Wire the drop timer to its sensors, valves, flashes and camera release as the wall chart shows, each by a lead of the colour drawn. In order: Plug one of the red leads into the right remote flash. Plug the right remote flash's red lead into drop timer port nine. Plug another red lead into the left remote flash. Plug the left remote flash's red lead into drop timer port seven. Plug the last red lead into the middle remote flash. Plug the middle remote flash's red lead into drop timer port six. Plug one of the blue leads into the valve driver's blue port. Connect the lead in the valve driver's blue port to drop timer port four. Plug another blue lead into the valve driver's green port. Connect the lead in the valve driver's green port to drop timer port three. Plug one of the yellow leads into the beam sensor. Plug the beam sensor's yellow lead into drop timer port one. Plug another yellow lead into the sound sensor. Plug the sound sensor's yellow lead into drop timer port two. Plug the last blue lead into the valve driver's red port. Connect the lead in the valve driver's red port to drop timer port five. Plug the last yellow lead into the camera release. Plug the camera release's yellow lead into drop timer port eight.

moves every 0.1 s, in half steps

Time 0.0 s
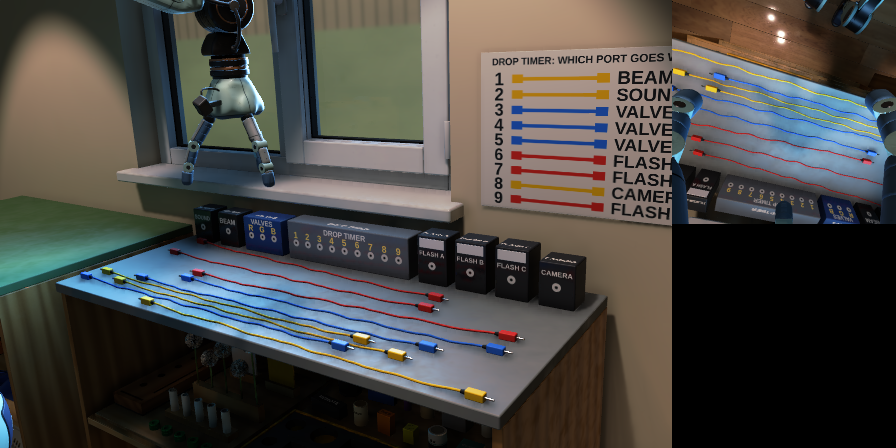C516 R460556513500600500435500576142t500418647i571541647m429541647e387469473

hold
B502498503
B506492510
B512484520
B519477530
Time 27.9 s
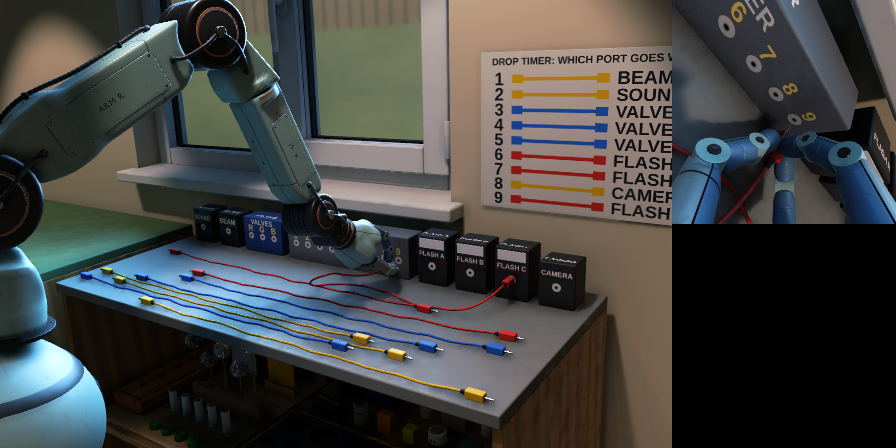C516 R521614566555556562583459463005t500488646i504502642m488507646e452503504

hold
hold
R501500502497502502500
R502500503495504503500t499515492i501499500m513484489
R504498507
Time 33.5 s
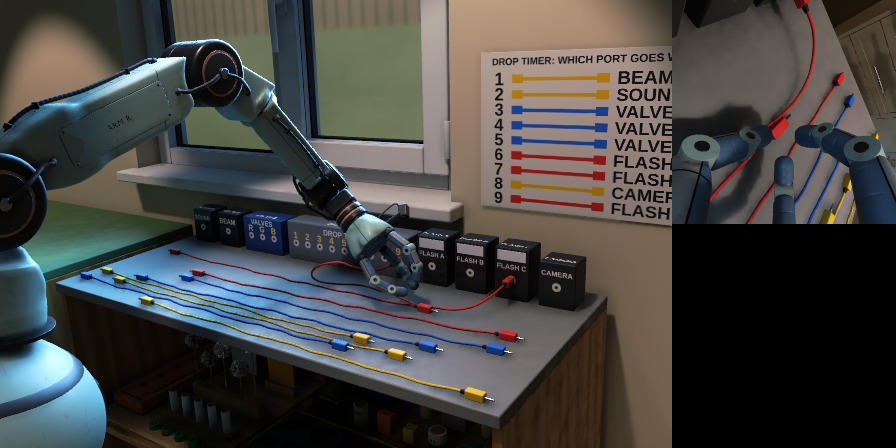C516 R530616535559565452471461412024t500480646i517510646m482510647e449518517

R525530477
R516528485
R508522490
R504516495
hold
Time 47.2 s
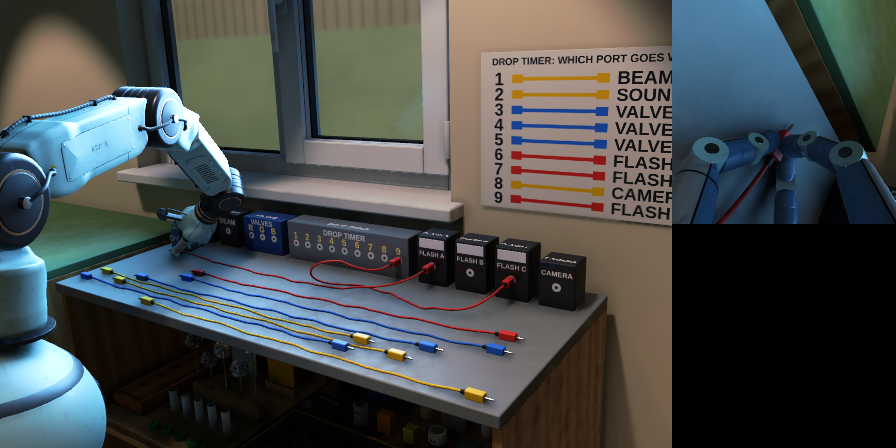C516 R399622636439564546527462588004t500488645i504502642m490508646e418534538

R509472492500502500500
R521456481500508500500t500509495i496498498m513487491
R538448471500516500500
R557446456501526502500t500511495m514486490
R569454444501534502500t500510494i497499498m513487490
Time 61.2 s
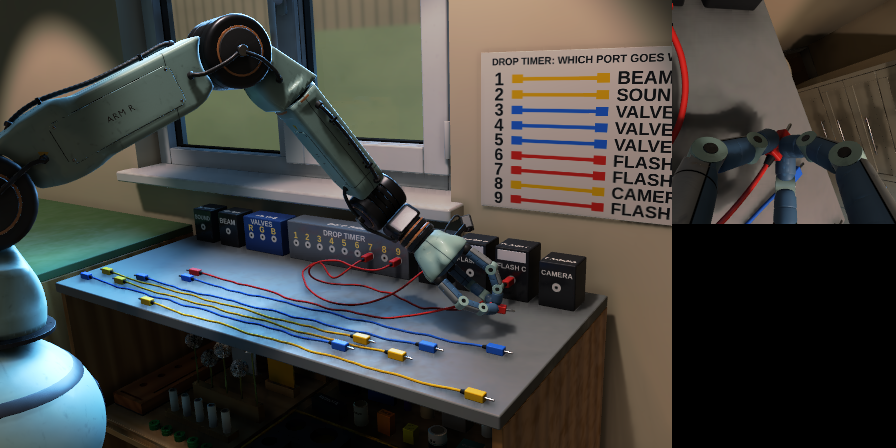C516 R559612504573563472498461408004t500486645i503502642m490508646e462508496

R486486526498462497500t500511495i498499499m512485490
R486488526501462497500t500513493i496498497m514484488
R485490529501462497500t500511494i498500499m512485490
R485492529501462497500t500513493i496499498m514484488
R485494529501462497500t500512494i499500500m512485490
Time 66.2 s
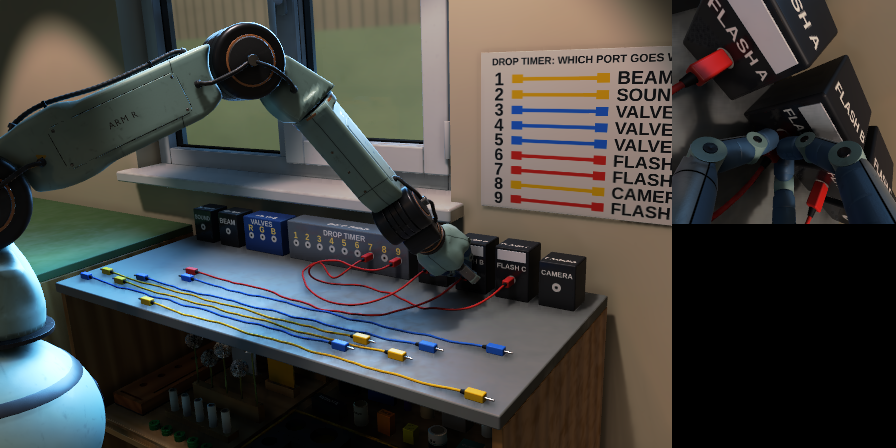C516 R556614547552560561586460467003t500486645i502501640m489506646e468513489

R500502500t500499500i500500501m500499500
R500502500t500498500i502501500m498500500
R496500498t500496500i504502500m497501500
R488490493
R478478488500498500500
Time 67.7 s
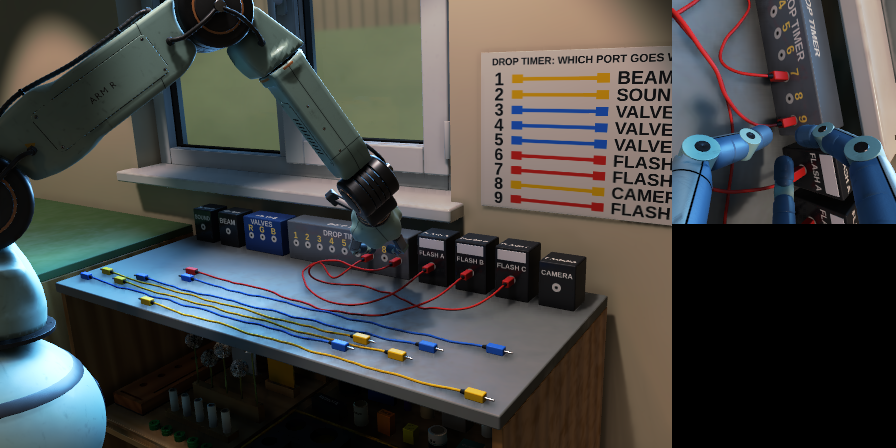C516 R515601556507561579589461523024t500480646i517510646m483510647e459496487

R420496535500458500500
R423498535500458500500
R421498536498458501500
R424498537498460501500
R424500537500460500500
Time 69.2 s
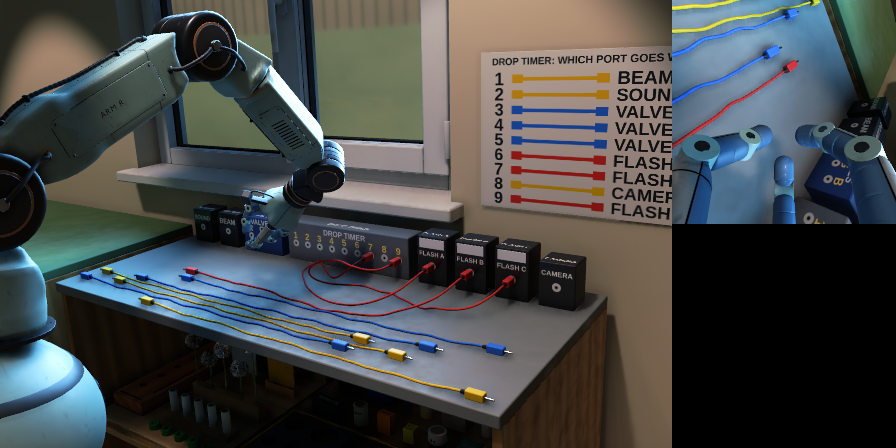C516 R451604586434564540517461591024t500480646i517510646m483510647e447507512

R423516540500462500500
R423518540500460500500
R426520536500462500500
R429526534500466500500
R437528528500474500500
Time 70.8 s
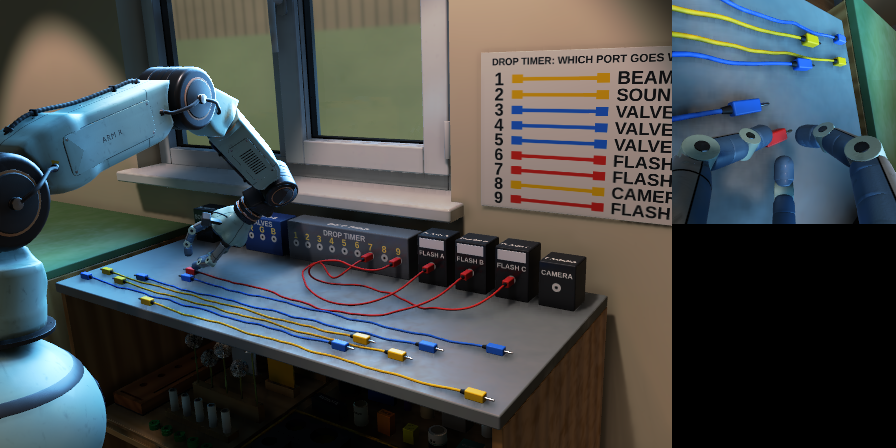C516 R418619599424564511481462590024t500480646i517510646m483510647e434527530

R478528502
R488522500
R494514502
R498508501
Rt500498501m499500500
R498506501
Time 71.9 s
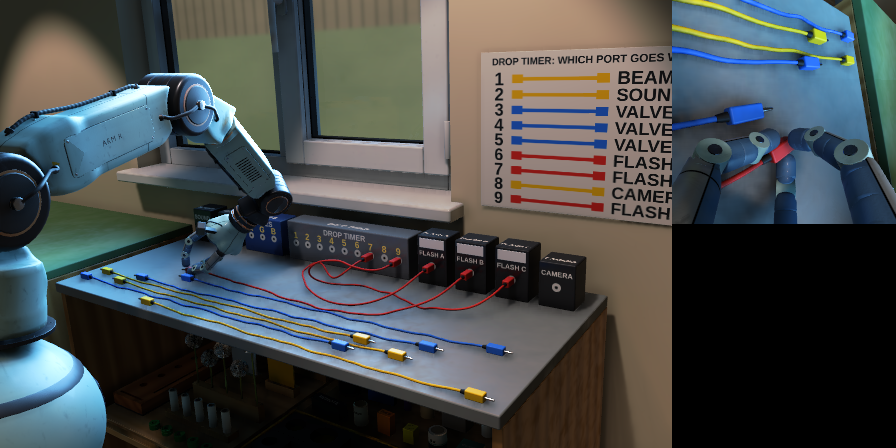C516 R416623599424564511481462590013t500487646i511507647m486510647e433529531

Rt500513493i484491489m516488489
Rt500517490i480488486m521485485
Rt500513493i489493493m516486489
Rt500514492i488493492m518485487
Rt500515491i487493491m519485486
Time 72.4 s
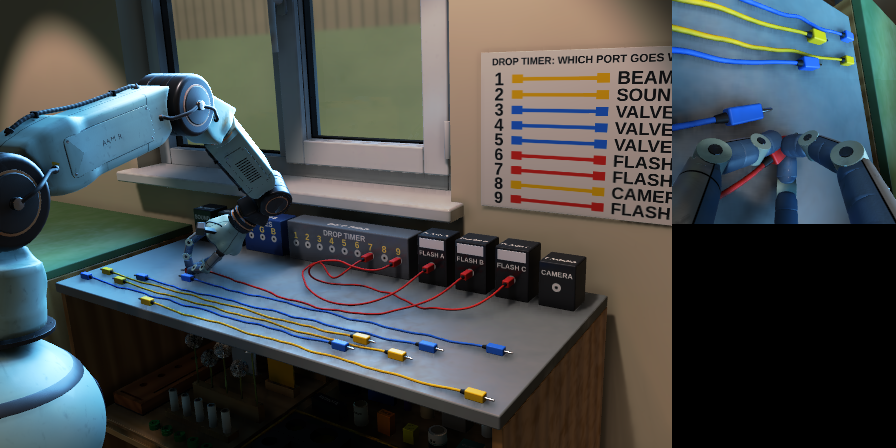C516 R415623599424564511481462590005t500489645i505503642m488510646e433529531

Rm519484486
hold
hold
R503488498
R509472496500502500500
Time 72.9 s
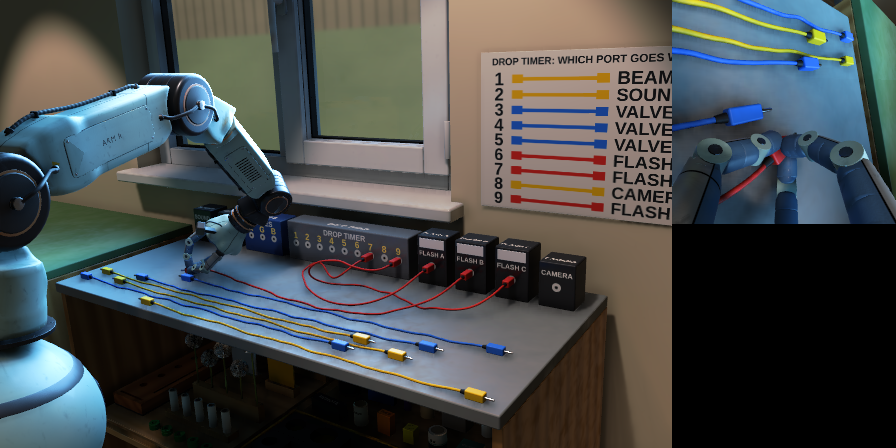C516 R416622599424564511481462590004t500490645i504502642m488510646e433529531

R519456493500512500500t500512493i492496495m515485488
R529448486500522500500t500509495i495498498m512486491
R537452483501530502500
R540462481501534502500
R544470479499536503500m512486491
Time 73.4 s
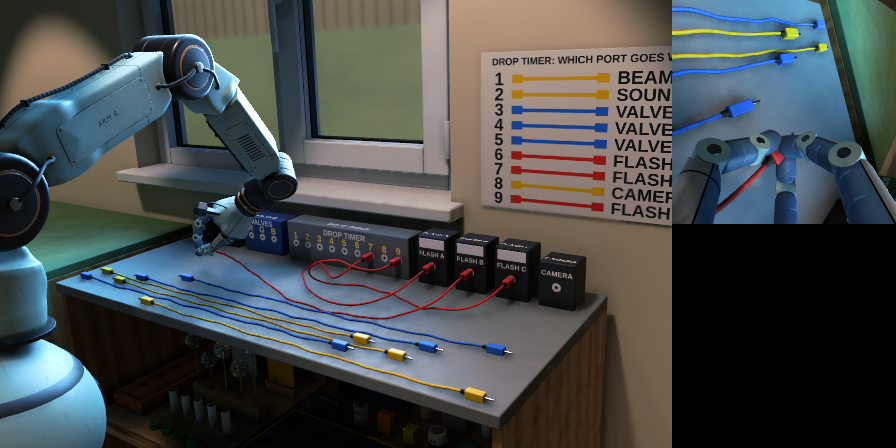C516 R423610596428563527501461592005t500489645i503502642m488509646e436512523

R545474478499538503500
R546480480501538502500
R548482479501538502500
R550484478501536502500
R550486478501536502500i496499498m512485491
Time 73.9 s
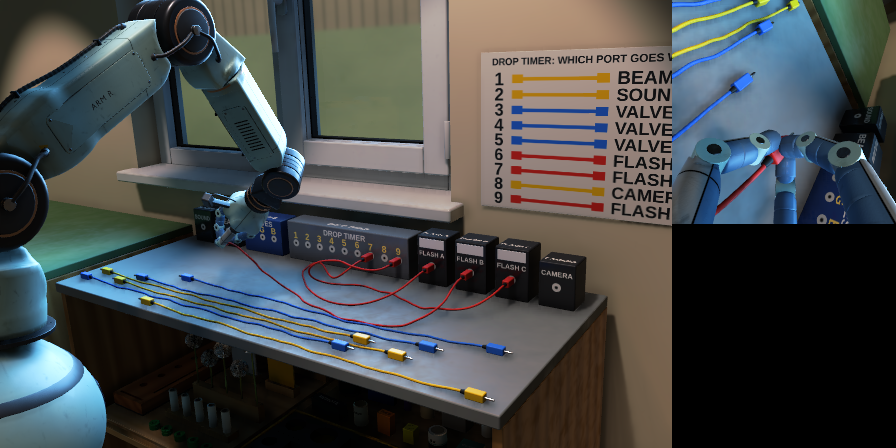C516 R437605591441562552534461586005t500489645i503502642m487509646e439500514

R551490479501538502500
R551492479500538500500
R550494478500538500500
R551496479503538501500
R551498479503538501500t499511495i497500499m512485490
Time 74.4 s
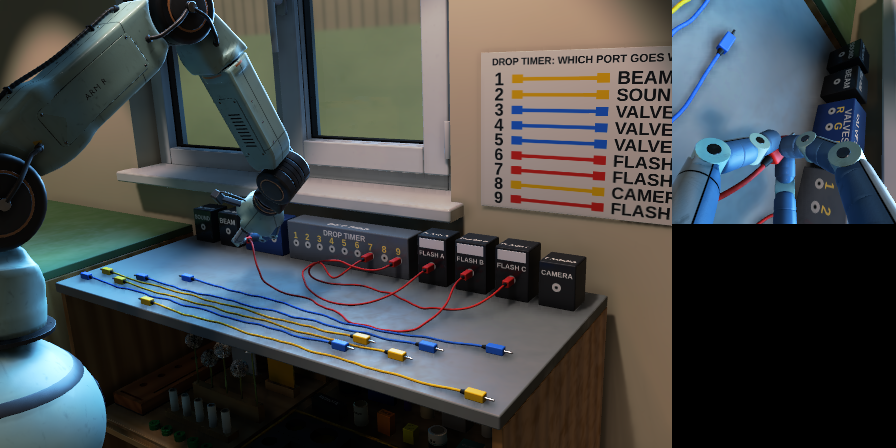C516 R451602585462560570562460568005t500488645i503502642m487509646e441493506

R552500481503538501500
R550500482503538501500
R550502482500538500500t499512494m513485490
R550504485500538500500
R548506486503538501500
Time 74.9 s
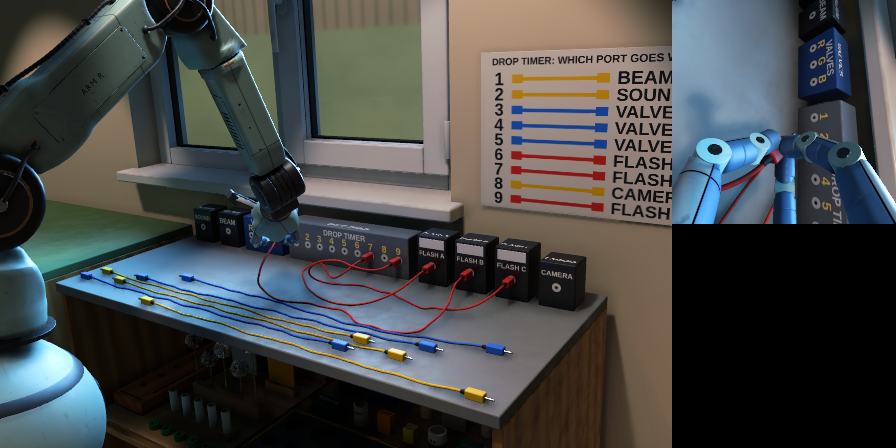C516 R465603580488559580582460541005t500488646i503502642m487508646e442490502

R551506486503538501500t499513493m514484489
R552508485502538499500t499515492i495498497m516483487
R550510489502538499500t499516490i493497495m518482485
R550510492502538499500t499517490i492496495m519481484
R551514494502540499500t499517490
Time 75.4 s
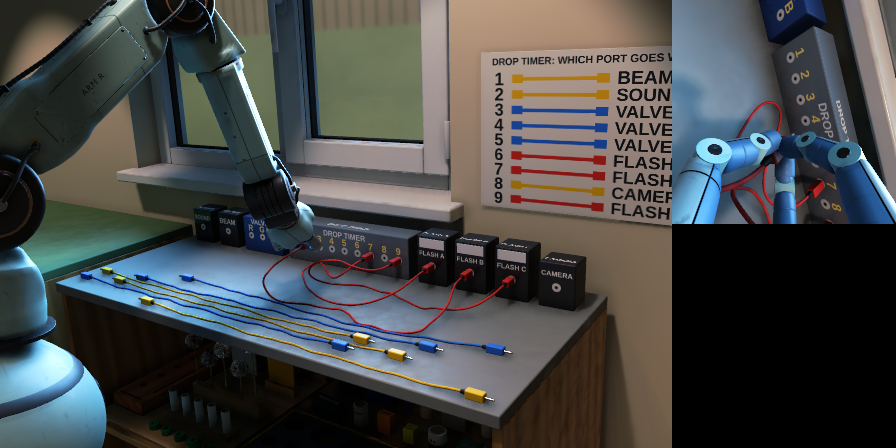C516 R480605577517557580591459510004t500489645i503502642m487508646e442490503

R550516496502538499500t499516490
R549518502503538498500
R547520506502538496500t499517490i493497496
R545524511501536497500t499516490m519480483
R540526517502528499500t500516491i488493490m521487486
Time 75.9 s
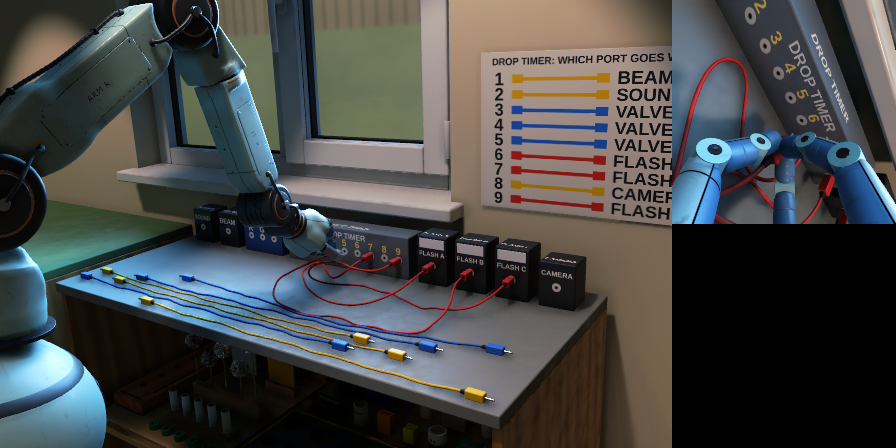C516 R494610577544555571588458478004t500489645i503502642m487508646e442496508

R531524518502518499500
R522520519
R510510512t500513493i491494493m517488489
Rt500511495i494496496m514490492
R500500500500502500500
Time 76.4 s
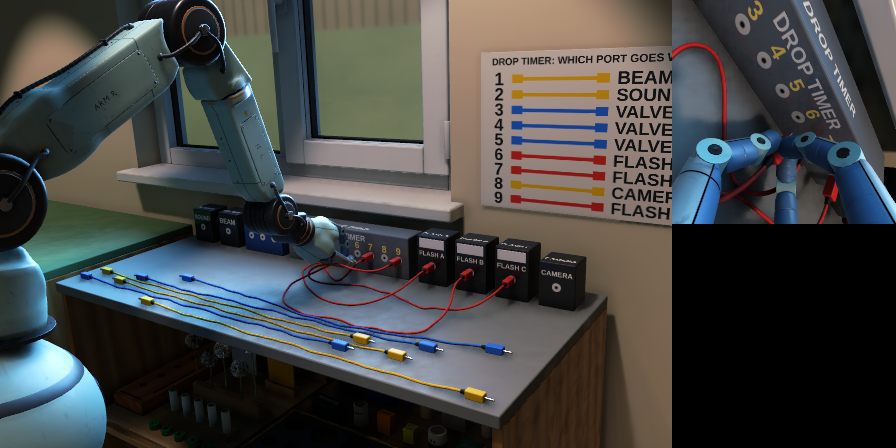C516 R499614580550555567586458471004t500489645i503502642m488510646e443501511

Rm514489491
hold
R501500502502498499500
R502498503505488497500
R503498505507478496500
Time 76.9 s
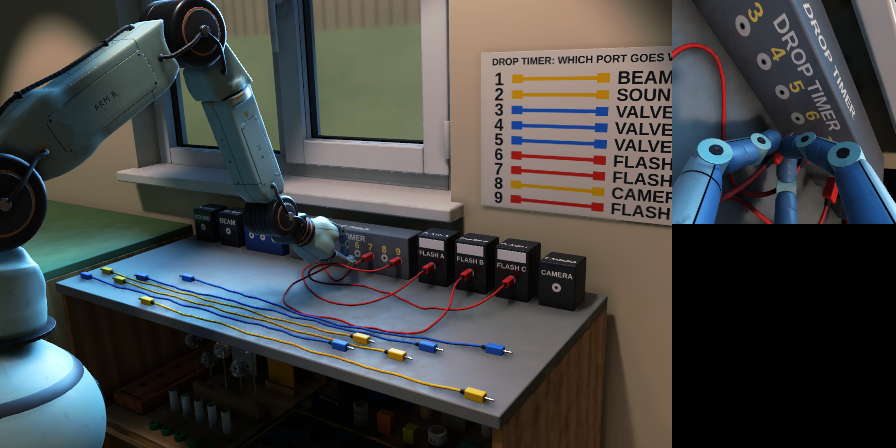C516 R499614580548553569586458472004t500489646i503502642m488510646e444502511

R504500507507478496500t500513494i492495495m516488490
R504502507507484496500t500514492i490494493m518487488
R503502505503490498500t500513493i492495494m516488490
Rt500512494i493495495m515489491
hold
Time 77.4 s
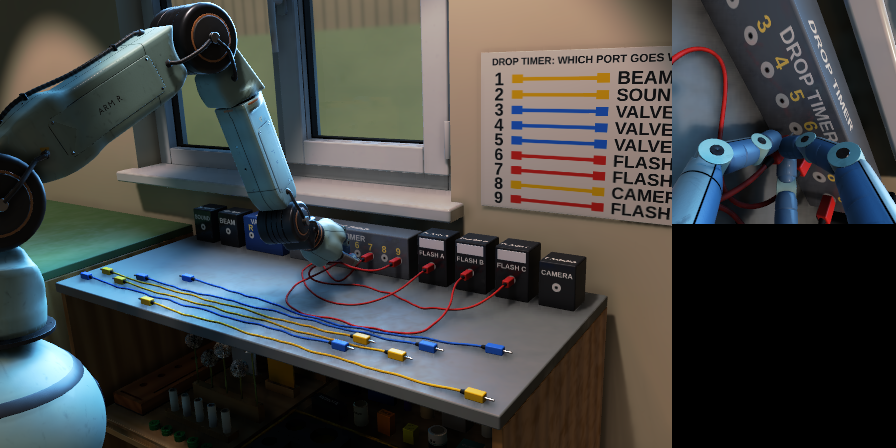C516 R500614582541549577588456482004t500489646i503502642m488510646e448504509

hold
R499500503
R500500504501502502500
R504500507
R505500508
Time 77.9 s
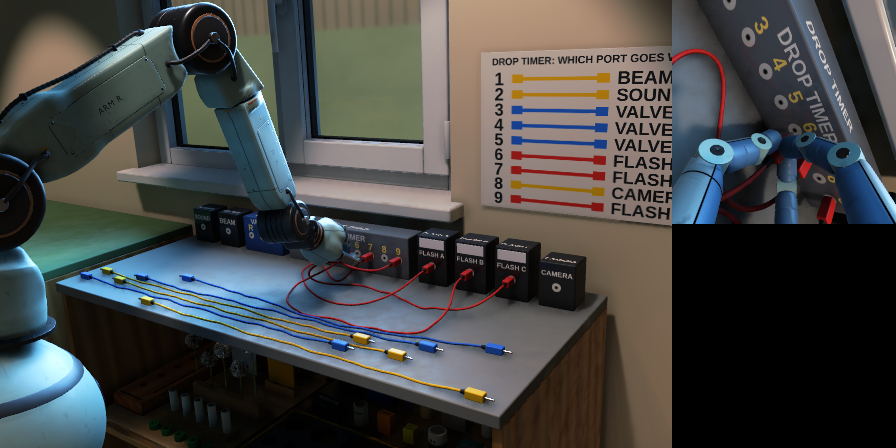C516 R500614582541549577588457481004t500489646i503502642m488510646e448504510

R508500512
R510500512t500513493i491495494m516488489
R510502512t500515492i489493493m518486488
R512502516t500517491i488493491m520486486
R514502517t500518490i487492490m521485485
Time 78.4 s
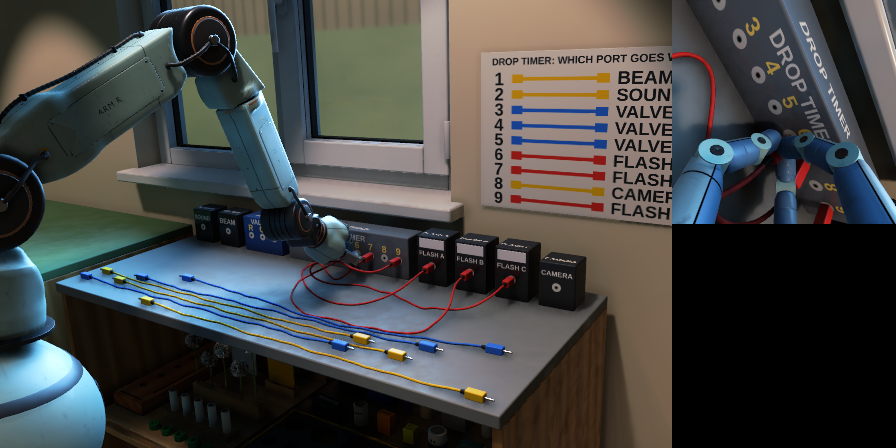C516 R502614585541550576588457480003t500489646i502501642m488509646e448505510

R515502519
R515502519502498499500
R516504521
R516504521
hold
hold
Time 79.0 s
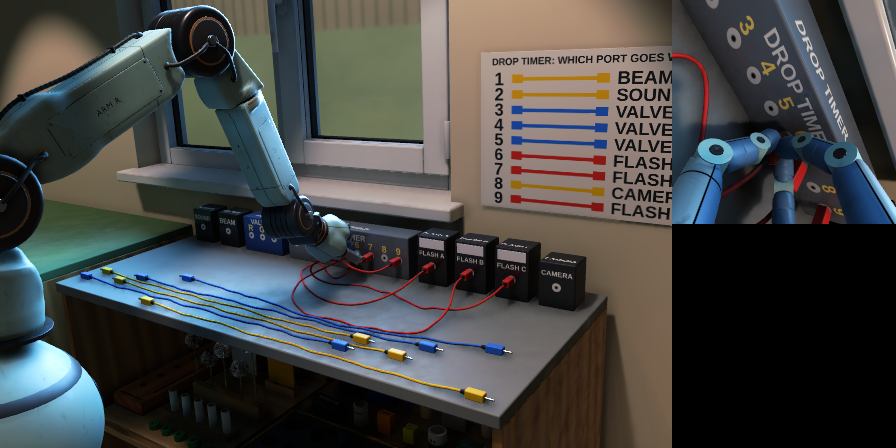C516 R502614585542550575588457480003t500488647i501499641m487507646e447505511

R508504509t500517490i490496493m520489487
R503506501t500508495i499501499m512494494
R502506496502498499500t500498499i510507504m501499499
R502506492498502501500t500495500i513509505m497501500
R497504488496508505500t500495500i513508505m496501501
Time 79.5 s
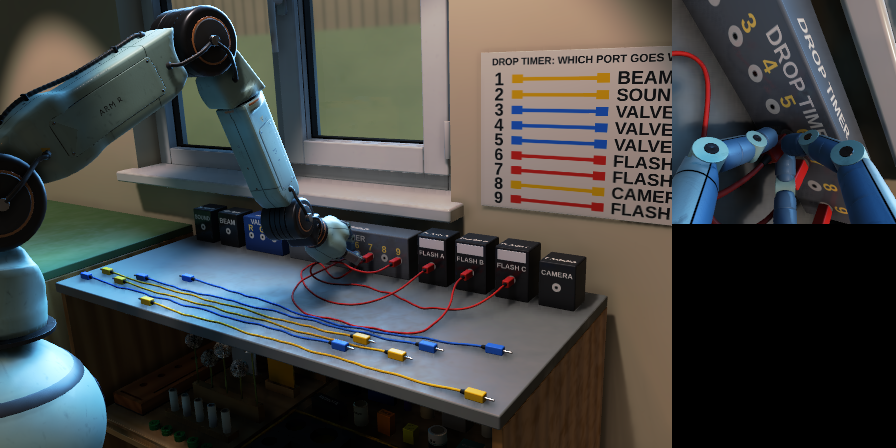C516 R502614585543550575588457479010t500484647i508505644m489508646e447505511

R491504482494514506500t500500499i501500503m497500501
R487506480493516504500t500508497i492495497m505495498
R488504484493516504500t500515494i483490490m513491492
R492504491495510503500t500511496i489494493m510493494
Rt500502500i499500499m502499499
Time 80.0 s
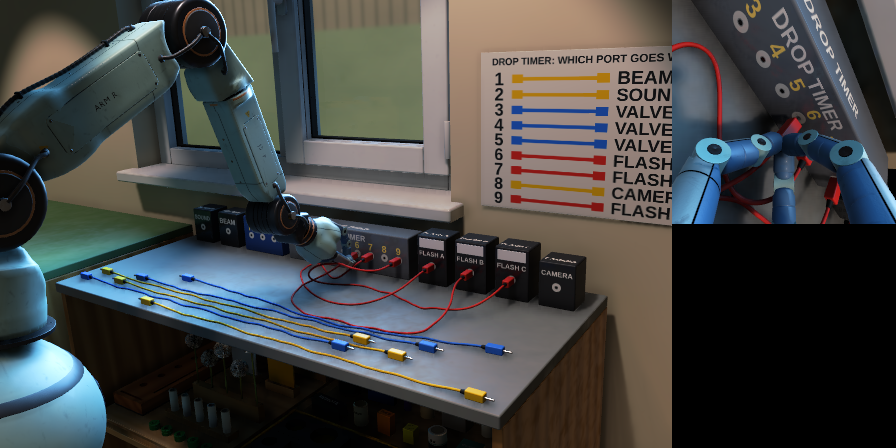C516 R500615580549556567586459471000t500491644i505503643m493504643e444502511

R502500503t500501500i498499499m503498499
R504498507t500499503i503502504m495503503
R506496510t500499501i500501501m500500501
R509496513t500502499i497499499m504498499
R514494517t500503499i495497498m506497498
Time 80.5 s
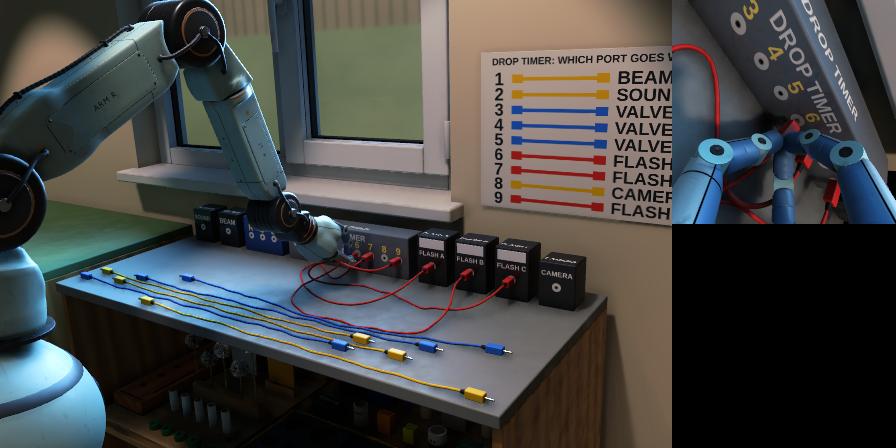C516 R500615581549557566586459471003t500490645i506504645m490504645e444502511

R516494521t500503499
R516494521
R515498519
R510500515
hold
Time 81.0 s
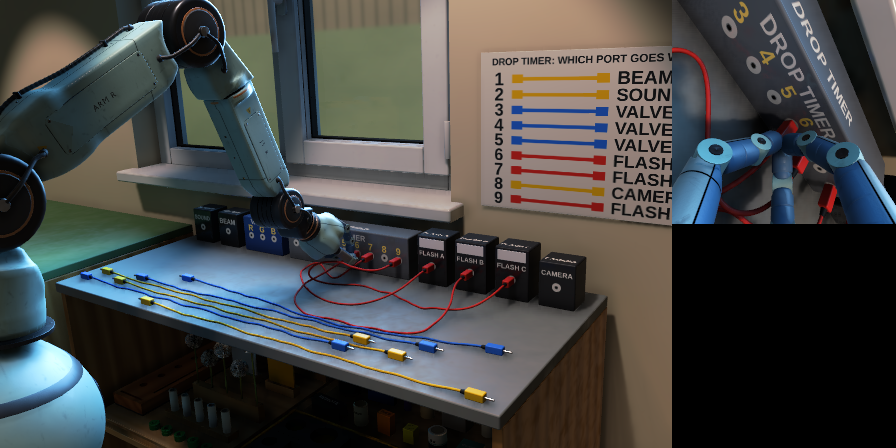C516 R502614583549557566587459471002t500490645i505503645m490504646e444502511

hold
R504500507t500502500i499499499m505499498
R501500502t500497500i505503500m500502499
R500500500t500491501i511506501m494505500
R498498497t500489502i512507502m492506501
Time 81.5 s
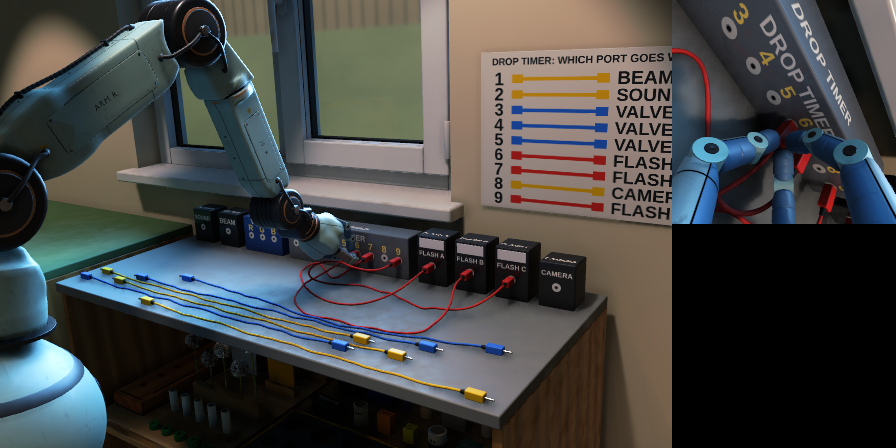C516 R501614583549556566586459471012t500485646i511506645m488507645e444502511

R492490491t500491502
R483478485500498500500t500496500m494503501
R472468478500490500500t500499500
R462462474500480500500m499501500
R457466478498472501500
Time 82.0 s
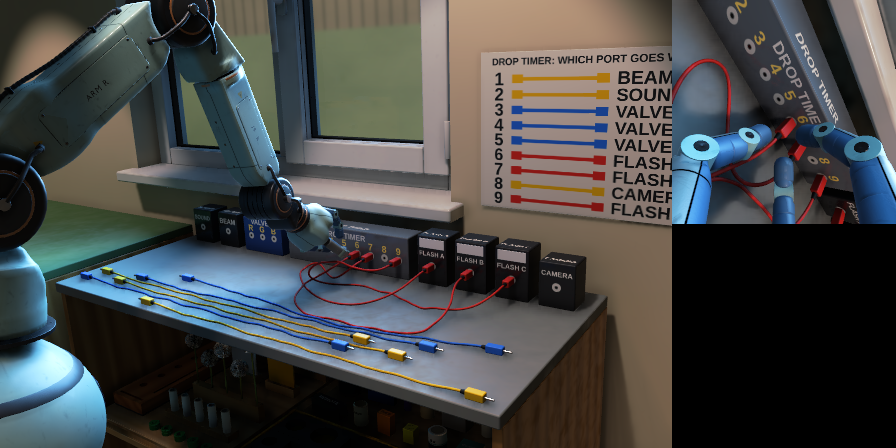C516 R494606578542556571589459480026t500479647i517510646m481511646e441494507

R453472483497466502500m501500500
R450478485497462502500
R446482487498462501500
R447486491498462501500
R444488494498460501500
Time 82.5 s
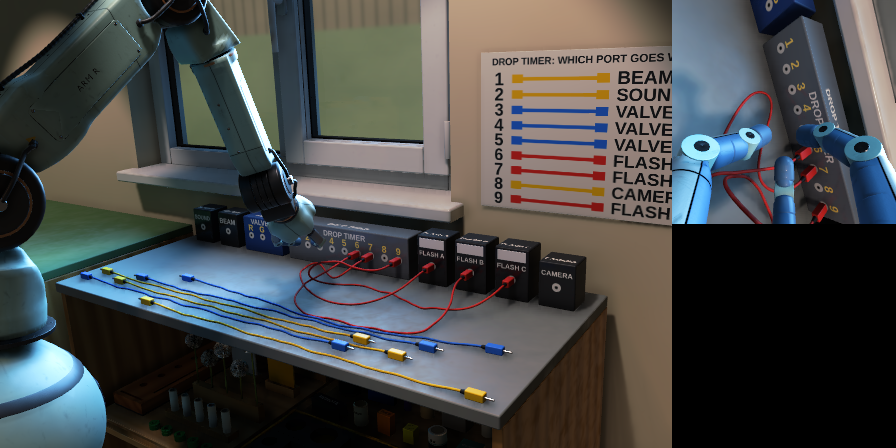C516 R479601575516558580591459511025t500479647i517510647m482510646e440487501

R443492496498460501500
R441494497498460501500
R442498499497462502500
R442500502496462500500
R441504505497462499500
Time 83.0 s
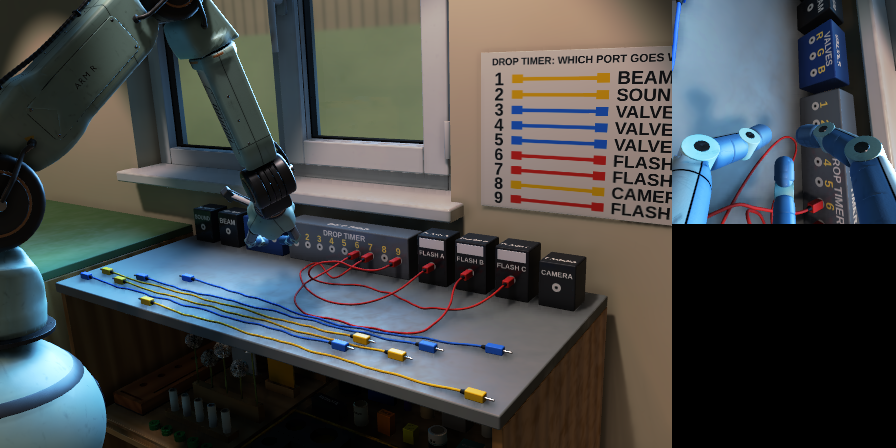C516 R462600575488560579581460543025t500479647i517510647m482510646e440485499

R441506505498462501500
R444506505498462501500
R442508506497462499500
R442510509497462499500
R444512510497462499500
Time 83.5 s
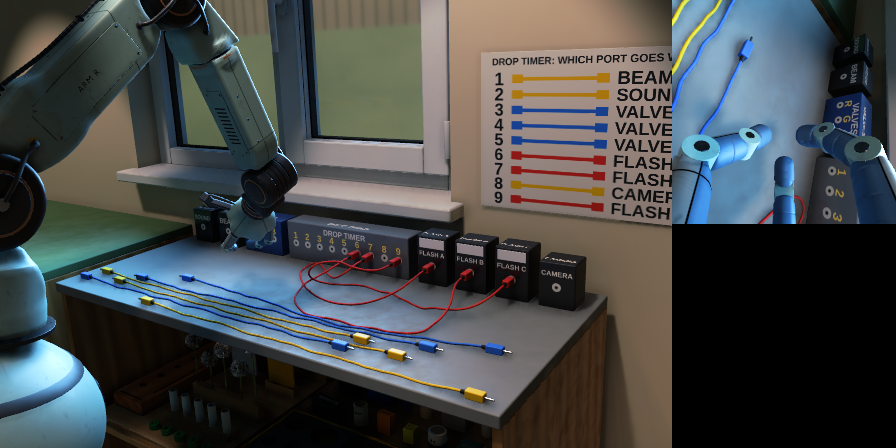C516 R446602577462562569561461569025t500479647i517510647m482510646e439488503

R445516511499462498500
R447518513499462498500
R445522514497462499500
R448524515497464499500
R450528515500468500500
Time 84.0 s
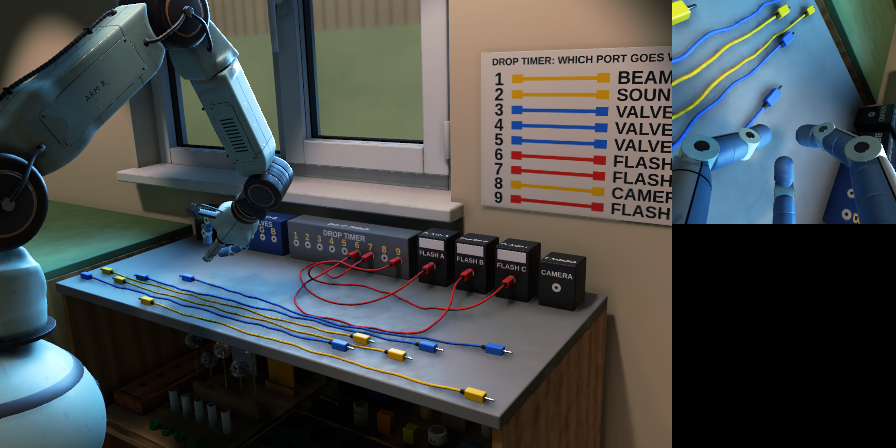C516 R431608580442564551533462586025t500479647i517510647m482510646e438494510

R456530516500474500500
R466528514500484500500
R478522510
R489512505500498500500
hold
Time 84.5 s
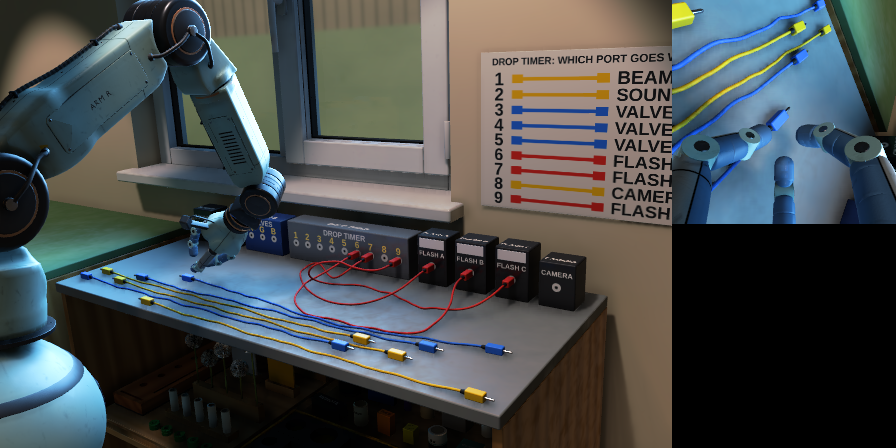C516 R424614582437564544524462589025t500479647i517510647m482510646e437501516

hold
hold
R490504506
R480510513
R471520518499502498500
R470528519
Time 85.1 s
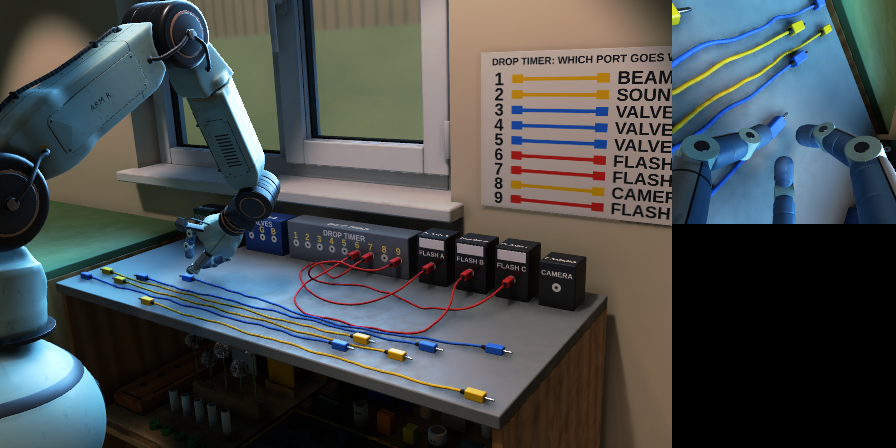C516 R421616585438564545525462589025t500479647i517510647m482510646e435502518

R475530516
R483526511
R492520505
R495516503
hold
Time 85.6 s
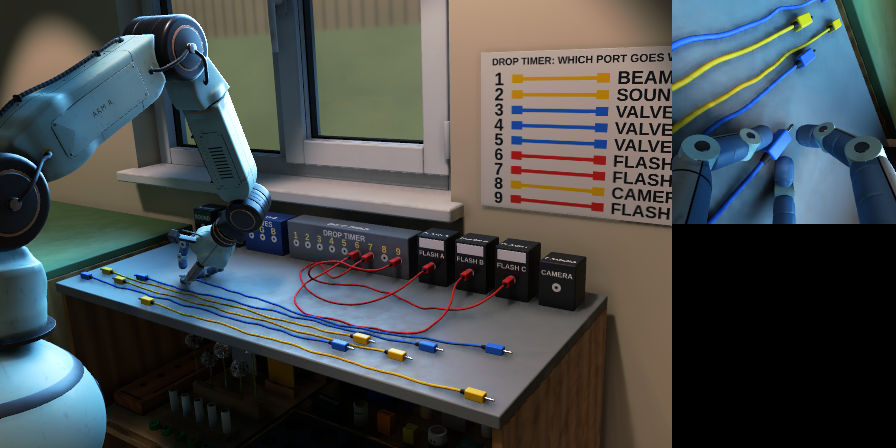C516 R416622588438564545525462589024t500481646i517510647m482511646e434507522

hold
Rt500508501i496497500m508494500
hold
Rt500504501i496497500m504497500
Rt500498500i495497500m499500499
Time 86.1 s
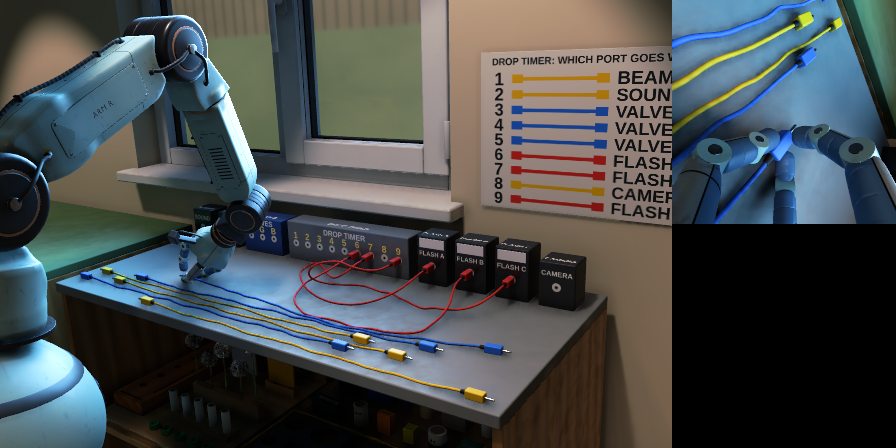C516 R416622588438564545525462589014t500487647i514508647m487509648e434507522

Rm499499499
Rt500504498i496498498m506495497
Rt500511496i489494493m515490493
Rt500518491i482490487m522486486
Rt500516492i486492490m519486487
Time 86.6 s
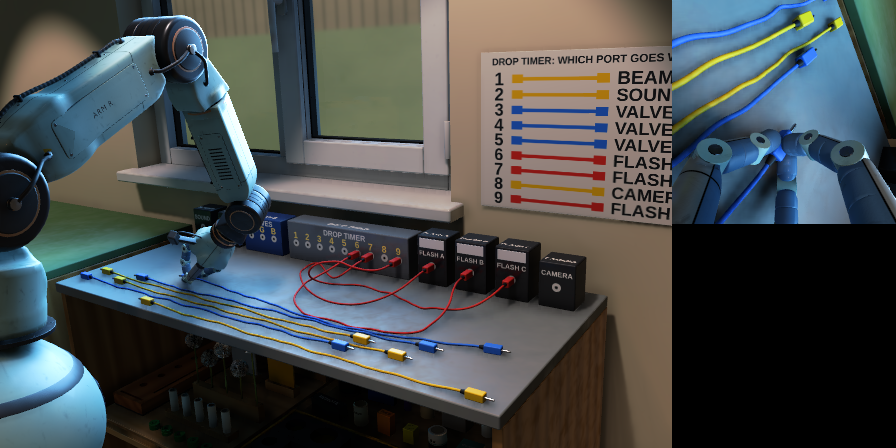C516 R416623588438564545525462589005t500489646i505503643m489509647e434507522

Rt500512494i494496496m515487490
Rt500513493i494496496m516486489
Rt500514493i493495495m517485488
Rt500510495i497498498m513487491
R500494500
R503480501i497498499m512487492
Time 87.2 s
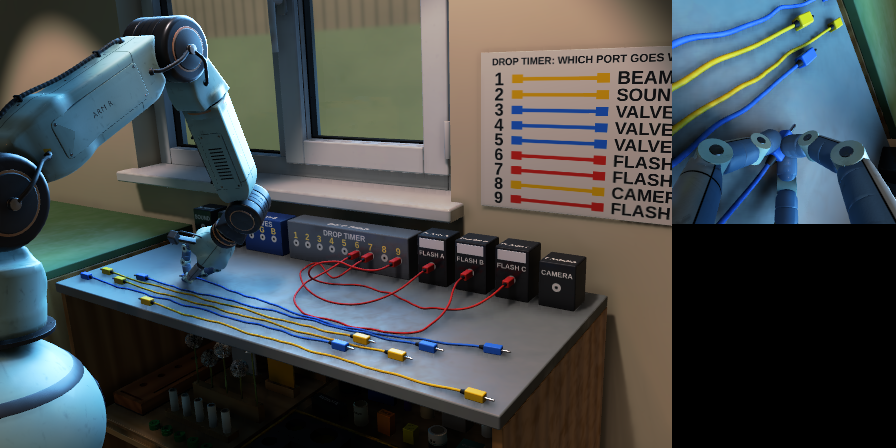C516 R416622588438564545525462589005t500489646i505503642m489509647e434507522

R509466503500506500500i498499499
R517460508500516500500m511486492
R522464512501526502500
R522472512504532502500
R521478515503536501500i499499499m511486492
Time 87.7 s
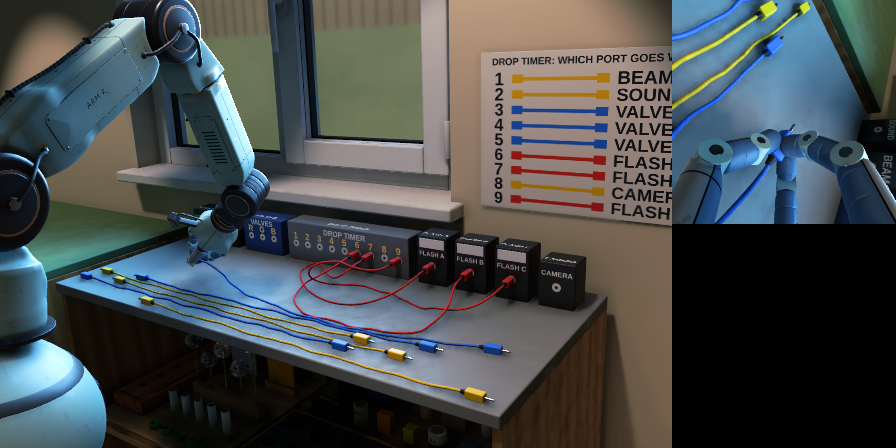C516 R421613590446563556540461583005t500489646i504503642m489509647e433499517

R521482515501536502500t500509495i499500500
R521486515501536502500m510486492
R522490516503536501500t500510495
R522490516503538501500i498499499m511485491
R522492516503538501500
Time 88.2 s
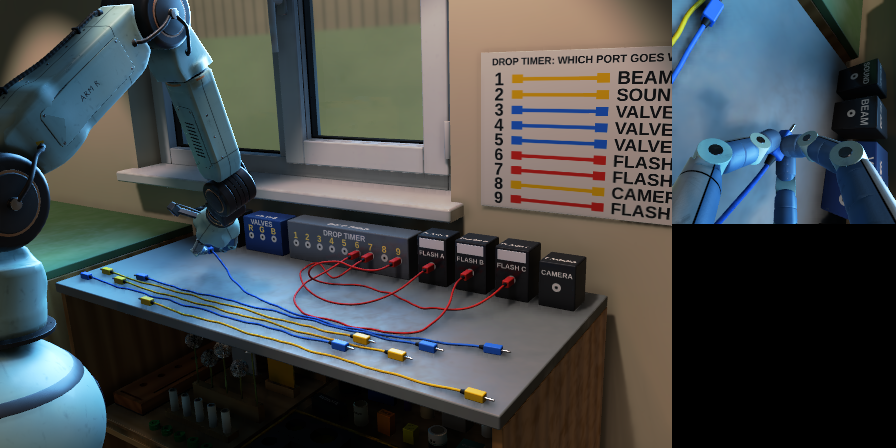C516 R428610595467562572566461564005t500488646i504503642m488509647e430494515

R524494518503536501500t500512494i497498498m513484490
R524496518503536501500t500514493i496498497m515484489
R522496519503536501500t500514492i495497497m515483488
R522498519504538500500i496498497
R522500519504538500500i497498498
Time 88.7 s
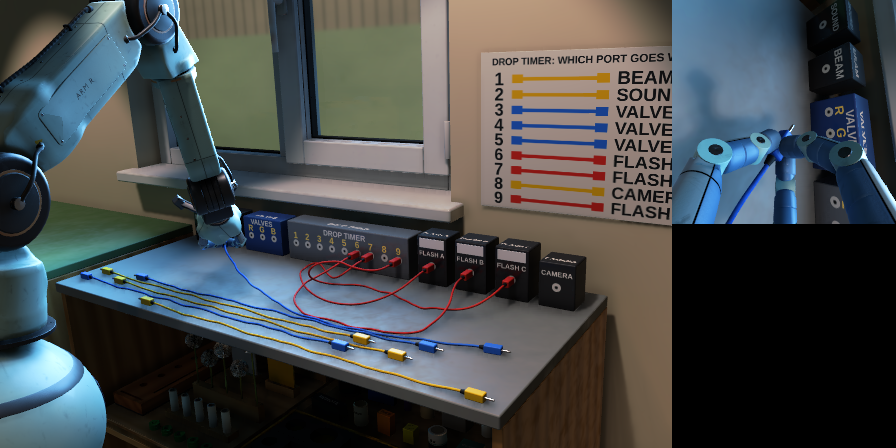C516 R435608600493559580584460537004t500488646i503502642m489508647e425492516

R523502521502538499500
R521502522502538499500
R521502522504538500500t499515492i496497498m516482487
R521504522504538500500
R520506523503536498500
